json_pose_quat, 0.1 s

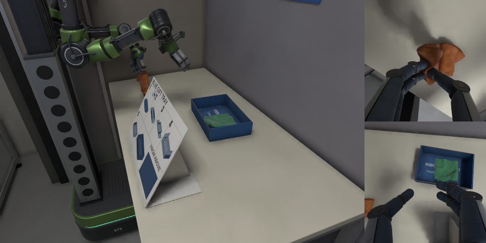R 462 -224 268, 50 0 -87, 16 -98 9, 42, tips 0 -30 145, 12 29 147, -12 29 146. L 308 159 129, 0 1 -100, 61 -79 0, 0, tips 0 11 145, 12 -4 146, -12 -5 147. Base. Camera 156 -1223 625, 24 81 -53, 95 -30 -4
{"right": {"position": [0.462, -0.224, 0.268], "rotation": [0.021, 0.962, 0.087, 0.256], "gripper": 0.042, "thumb": [0.000, -0.030, 0.145], "index": [0.012, 0.029, 0.147], "middle": [-0.012, 0.029, 0.146]}, "left": {"position": [0.308, 0.159, 0.129], "rotation": [0.002, -0.946, -0.324, -0.001], "gripper": 0.000, "thumb": [0.000, 0.011, 0.145], "index": [0.012, -0.004, 0.146], "middle": [-0.012, -0.005, 0.147]}, "base": [0.000, 0.000, 0.000]}

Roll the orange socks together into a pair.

{"right": {"position": [0.462, -0.224, 0.293], "gripper": 0.043, "thumb": [0.000, -0.031, 0.146], "middle": [-0.012, 0.030, 0.147]}, "left": {"position": [0.308, 0.158, 0.155], "thumb": [0.000, -0.004, 0.138], "index": [0.012, 0.006, 0.141], "middle": [-0.012, 0.006, 0.141]}}
